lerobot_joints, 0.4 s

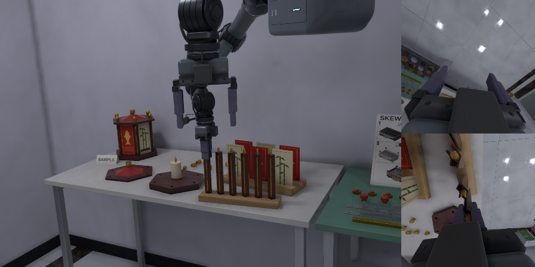R joints -7 66 -39 108 -51 -36 -39, 233 -375 178, 0 0 -100, 62 78 0, 18. L joints 115 55 -128 112 -69 7 -147, 440 330 462, 0 0 -100, 94 -34 0, 94. Torso joints 728. Base. Camera 681 1125 628, -27 -94 -23, -96 29 -5
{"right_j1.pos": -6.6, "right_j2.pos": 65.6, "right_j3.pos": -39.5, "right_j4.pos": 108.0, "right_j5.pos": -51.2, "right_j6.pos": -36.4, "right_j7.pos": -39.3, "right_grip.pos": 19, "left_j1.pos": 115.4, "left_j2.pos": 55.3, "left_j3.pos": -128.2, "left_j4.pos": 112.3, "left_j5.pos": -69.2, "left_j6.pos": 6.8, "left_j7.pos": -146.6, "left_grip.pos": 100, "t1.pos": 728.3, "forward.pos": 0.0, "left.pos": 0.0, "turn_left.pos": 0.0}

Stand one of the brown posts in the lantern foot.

{"right_j1.pos": -6.6, "right_j2.pos": 67.4, "right_j3.pos": -38.7, "right_j4.pos": 110.7, "right_j5.pos": -53.1, "right_j6.pos": -36.1, "right_j7.pos": -36.6, "right_grip.pos": 0, "left_j1.pos": 115.4, "left_j2.pos": 55.3, "left_j3.pos": -128.2, "left_j4.pos": 112.3, "left_j5.pos": -69.1, "left_j6.pos": 6.8, "left_j7.pos": -146.6, "left_grip.pos": 100, "t1.pos": 728.3, "forward.pos": 0.0, "left.pos": 0.0, "turn_left.pos": 0.0}
